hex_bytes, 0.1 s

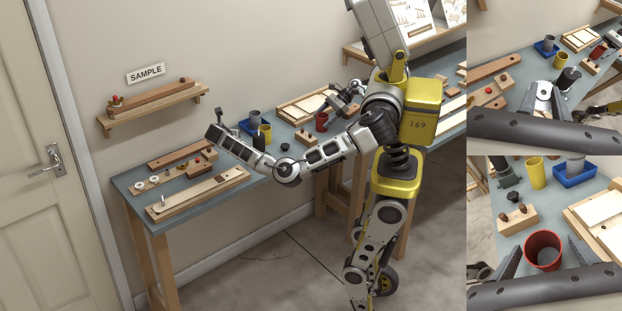R 318 1138 1808, -74 62 -25, -32 -1 95, 84. L -70 1001 1514, 22 57 80, 97 0 -26, 25. Base. Camera 2030, -4 59 81, 100 6 0

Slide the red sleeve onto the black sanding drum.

807800801800800800864800800800800800800FEF800800800
